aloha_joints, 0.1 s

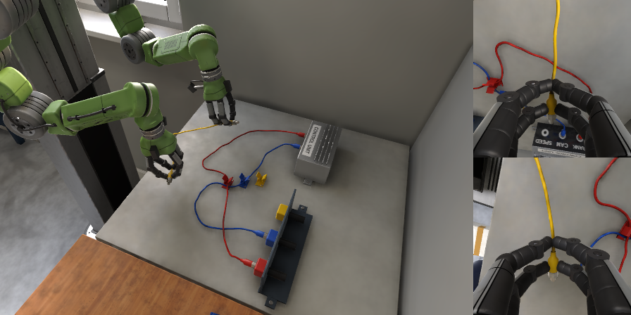R joints -17 -43 49 105 134 128 129, 341 -118 66, 14 4 -99, 91 38 14, 0, tips 18 -6 147, 18 8 146, -18 12 145, -18 -10 144. L joints -15 -35 51 101 138 123 67, 417 109 104, 29 -8 -95, -6 99 -10, 0, tips 19 4 146, 18 -5 146, -18 -11 145, -18 11 145. Torso joints 793. Base. Camera 744 -602 773, -25 63 -73, 92 39 1
[-0.257, -0.618, 0.883, 1.770, 2.401, 2.142, 1.161, 0.00, 0.019, 0.004, 0.146, 0.018, -0.005, 0.146, -0.018, -0.011, 0.145, -0.018, 0.011, 0.145, -0.303, -0.752, 0.851, 1.828, 2.338, 2.235, 2.252, 0.00, 0.018, -0.006, 0.147, 0.018, 0.008, 0.146, -0.018, 0.012, 0.145, -0.018, -0.010, 0.144, 0.793, 0.000, 0.000, 0.000]

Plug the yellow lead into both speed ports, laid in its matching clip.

[-0.227, -0.680, 1.000, 1.837, 2.299, 2.299, 1.148, 0.00, 0.018, -0.033, 0.117, 0.018, 0.044, 0.100, -0.018, 0.036, 0.106, -0.018, -0.037, 0.105, -0.245, -0.790, 0.861, 1.980, 2.381, 2.163, 2.237, 0.00, 0.018, 0.033, 0.116, 0.018, -0.042, 0.100, -0.018, -0.036, 0.106, -0.018, 0.036, 0.106, 0.793, 0.000, 0.000, 0.000]
